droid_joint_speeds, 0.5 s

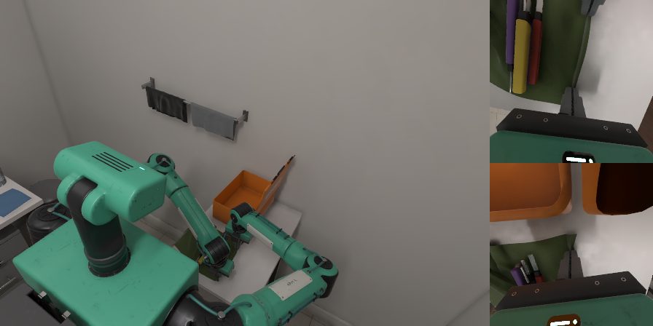R joints 71 24 -92 94 71 -81 66, 565 -58 16, 1 0 -100, 8 -100 0, 2. L joints 82 5 -113 110 -117 76 -64, 414 -65 17, 20 2 -98, 7 -100 -1, 2. Torso joints 653. Base. Camera -138 -368 1063, 72 33 -61, 49 -87 10

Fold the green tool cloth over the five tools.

[-0.01, 0.06, 0.01, 0.04, 0.00, 0.00, -0.01, 0.97, -0.01, -0.06, 0.01, -0.05, 0.02, 0.01, -0.02, 0.98, 0.000, 0.000, 0.000, 0.000]
